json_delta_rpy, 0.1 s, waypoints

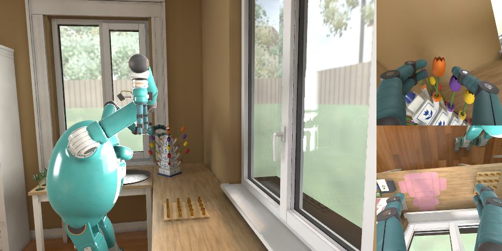R 288 -418 557, 0 0 -100, 0 100 0, 126, tips 0 -75 146, 12 74 147, -12 74 147. L 379 691 408, 100 3 -5, 0 -82 -57, 46, tips 0 32 145, 12 -30 146, -12 -31 146. Base. Camera 366 -1341 656, 10 99 -10, 99 -11 -2

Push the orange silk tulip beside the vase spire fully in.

{"right": {"position": {"x": 0.4, "y": 0.1, "z": -0.8}, "rotation": {"roll": 0.1, "pitch": 0.1, "yaw": 0.0}}, "left": {"position": {"x": 22.7, "y": 5.6, "z": -6.0}, "rotation": {"roll": -0.3, "pitch": -0.1, "yaw": 0.3}, "grip": 0.37, "thumb": {"thumb_x": 0.0, "thumb_y": 0.6, "thumb_z": 0.0}, "index": {"index_x": 0.0, "index_y": -0.4, "index_z": 0.1}, "middle": {"middle_x": 0.0, "middle_y": -0.4, "middle_z": 0.1}}, "base": {"forward": -0.1, "left": 0.1, "turn_left": 0.0}}
